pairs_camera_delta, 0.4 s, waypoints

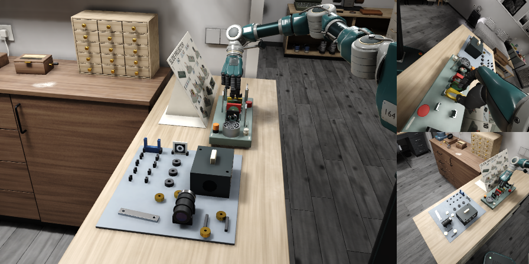R 144 -152 1444, 0 89 46, -17 46 -87, 18, tips 15 32 124, 24 61 126, 7 68 127, -10 41 66, -22 39 60. Base. Camera 695, 2 -87 -49

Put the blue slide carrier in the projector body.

position x=+0 y=-3 z=-1 rotation rx=+0.0 ry=+0.1 rz=+0.0 grip=-3 thumb thumb_x=+0 thumb_y=-1 thumb_z=+0 index index_x=+0 index_y=+1 index_z=+0 middle middle_x=-1 middle_y=-7 middle_z=-1 ring ring_x=+0 ring_y=+0 ring_z=+0 little little_x=+0 little_y=+0 little_z=+0 | base forward=+0 left=+0 turn_left=+0.0
